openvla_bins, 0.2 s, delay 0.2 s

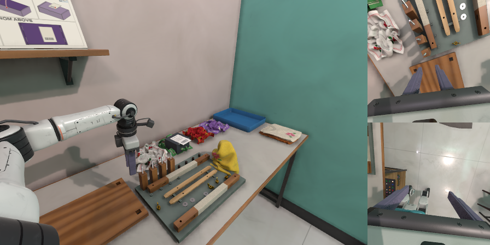R 356 167 104, 0 91 41, 66 31 -69, 128. L -215 184 694, -7 88 46, 49 44 -76, 42. Base. Head 49 24. Camera 611, 0 -91 -41

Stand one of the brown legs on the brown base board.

128 128 128 128 128 128 255 133 125 132 127 123 121 84 128 128 128 128 128
